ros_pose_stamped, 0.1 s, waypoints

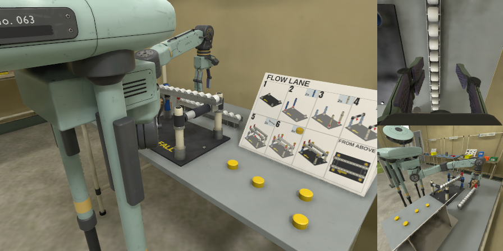R 818 282 149, 0 0 -100, 100 -3 0, 60. Base. Camera -88 -492 485, 65 63 -42, 69 -72 -2
pose: {position: {x: 0.8185, y: 0.2824, z: 0.1486}, orientation: {x: -0.718, y: -0.696, z: 0.000, w: 0.001}}
gripper: {position: 0.0602}
base: {forward: 0.0000, left: 0.0000, turn_left: 0.000}

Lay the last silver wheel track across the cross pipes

pose: {position: {x: 0.8186, y: 0.2827, z: 0.1484}, orientation: {x: -0.718, y: -0.696, z: 0.001, w: 0.001}}
base: {forward: -0.0169, left: -0.0339, turn_left: 0.000}
